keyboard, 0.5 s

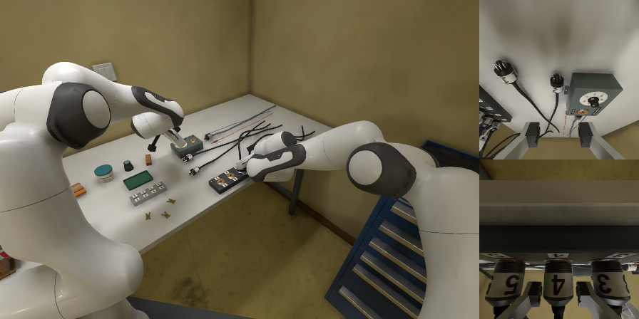R 45 626 811, -46 72 52, -75 0 -66, 40. L -291 561 855, 30 91 28, -69 0 72, 45. Camera 1528, 0 61 79, 100 0 0

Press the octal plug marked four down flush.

R> d1 f9 k1 x40
